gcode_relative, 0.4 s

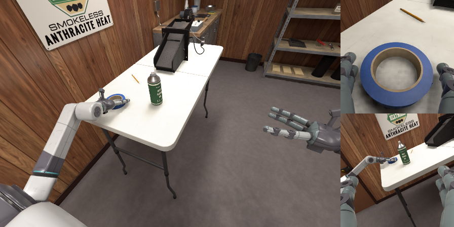R 538 -102 196, 22 97 -7, 92 -23 -31, 126, tips 0 -75 146, 12 74 147, -12 74 147. L 585 618 24, 83 30 -47, 34 -94 0, 126, tips 0 75 145, 12 -74 147, -12 -74 147. Camera 133 38 540, 64 33 -70, 42 -91 -5

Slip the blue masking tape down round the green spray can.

T2 G91 G1 X0.0 Y0.0 Z0.0 A0.0 B0.0 C0.0 S104.9
T2 M100 (thumb) 0.0 -14.5 -0.7
T2 M100 (index) 0.0 13.5 -0.7
T2 M100 (middle) 0.0 13.8 -0.3
